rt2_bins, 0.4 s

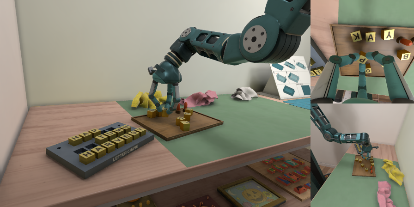R 518 -91 55, 0 0 -100, -61 -79 0, 21, tips 0 -17 151, 17 10 153, -17 10 153. Camera 109 419 248, 64 -72 -26, -73 -68 6

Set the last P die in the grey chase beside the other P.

0 129 136 146 123 118 176 245 128 128 128 127 129 128 129 128 128
